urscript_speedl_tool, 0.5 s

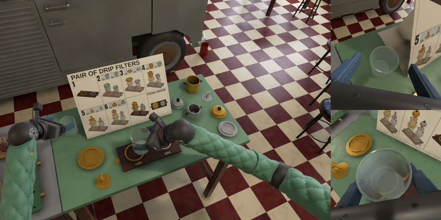R -56 830 516, -72 65 24, 32 -1 95, 78. L -390 829 585, 22 65 73, 96 0 -29, 90. Base. Camera 945, 4 78 63, 100 -5 0

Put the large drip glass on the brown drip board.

speedl(in_tool([0.004, -0.027, 0.051, 0.03, -0.01, -0.02]), a=5) # right
rq_move(93) # right
speedl(in_tool([0.000, 0.001, 0.000, 0.00, 0.00, 0.00]), a=5) # left
rq_move(46) # left
set_base([0.000, 0.000, 0.000])
